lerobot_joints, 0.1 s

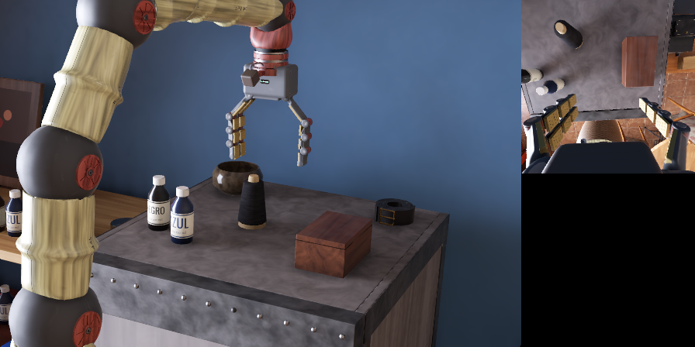R joints 7 4 16 79 -2 81 -7, 577 -77 207, -1 -3 -100, 0 -100 3, 121. Torso joints 438. Camera -861 -720 651, 87 40 -29, 43 -90 4
{"j1.pos": 7.3, "j2.pos": 4.2, "j3.pos": 16.0, "j4.pos": 78.5, "j5.pos": -1.8, "j6.pos": 81.3, "j7.pos": -7.1, "grip.pos": 92, "t1.pos": 438.4}

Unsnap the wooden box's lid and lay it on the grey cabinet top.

{"j1.pos": 11.5, "j2.pos": 9.5, "j3.pos": 15.7, "j4.pos": 74.2, "j5.pos": -3.0, "j6.pos": 79.7, "j7.pos": -11.1, "grip.pos": 88, "t1.pos": 438.4}
